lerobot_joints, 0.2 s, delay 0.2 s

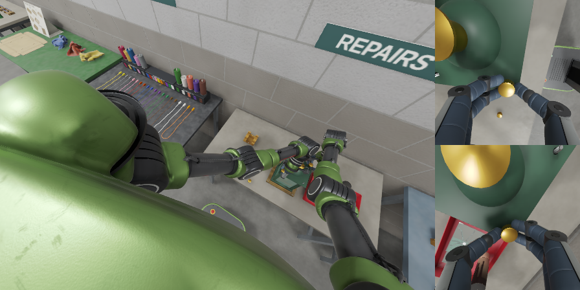R joints 1 42 39 -21 -109 -38, 651 -265 199, 7 4 -100, 82 57 8, 14, tips 0 -16 145, 12 14 145, -12 16 146. L joints -36 42 39 21 -109 38, 527 -142 200, 9 -1 -100, -100 -1 -9, 14, tips 0 17 144, 12 -14 145, -12 -15 145. Torso joints 831. Base. Camera 88 34 1018, 40 26 -88, 54 -84 0
{"right_j1.pos": 1.2, "right_j2.pos": 42.0, "right_j3.pos": 39.1, "right_j4.pos": -21.4, "right_j5.pos": -109.2, "right_j6.pos": -38.3, "right_grip.pos": 11, "right_thumb_x.pos": 0.0, "right_thumb_y.pos": -15.7, "right_thumb_z.pos": 144.6, "right_index_x.pos": 11.5, "right_index_y.pos": 14.4, "right_index_z.pos": 145.4, "right_middle_x.pos": -11.5, "right_middle_y.pos": 16.0, "right_middle_z.pos": 146.2, "left_j1.pos": -36.0, "left_j2.pos": 42.3, "left_j3.pos": 38.6, "left_j4.pos": 21.4, "left_j5.pos": -108.5, "left_j6.pos": 38.3, "left_grip.pos": 11, "left_thumb_x.pos": 0.0, "left_thumb_y.pos": 17.0, "left_thumb_z.pos": 144.3, "left_index_x.pos": 11.5, "left_index_y.pos": -13.8, "left_index_z.pos": 145.1, "left_middle_x.pos": -11.5, "left_middle_y.pos": -14.6, "left_middle_z.pos": 145.5, "t1.pos": 830.9, "forward.pos": 0.0, "left.pos": 0.0, "turn_left.pos": 0.0}

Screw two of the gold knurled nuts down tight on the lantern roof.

{"right_j1.pos": 6.7, "right_j2.pos": 45.7, "right_j3.pos": 32.3, "right_j4.pos": 14.2, "right_j5.pos": -110.9, "right_j6.pos": 23.8, "right_grip.pos": 0, "right_thumb_x.pos": 0.0, "right_thumb_y.pos": -1.9, "right_thumb_z.pos": 139.4, "right_index_x.pos": 11.5, "right_index_y.pos": 5.7, "right_index_z.pos": 142.5, "right_middle_x.pos": -11.5, "right_middle_y.pos": 4.6, "right_middle_z.pos": 142.3, "left_j1.pos": -41.2, "left_j2.pos": 46.0, "left_j3.pos": 31.5, "left_j4.pos": -14.2, "left_j5.pos": -110.7, "left_j6.pos": -23.6, "left_grip.pos": 0, "left_thumb_x.pos": 0.0, "left_thumb_y.pos": 2.6, "left_thumb_z.pos": 138.6, "left_index_x.pos": 11.5, "left_index_y.pos": -6.2, "left_index_z.pos": 142.4, "left_middle_x.pos": -11.5, "left_middle_y.pos": -6.1, "left_middle_z.pos": 142.4, "t1.pos": 830.7, "forward.pos": 0.0, "left.pos": 0.1, "turn_left.pos": 0.0}
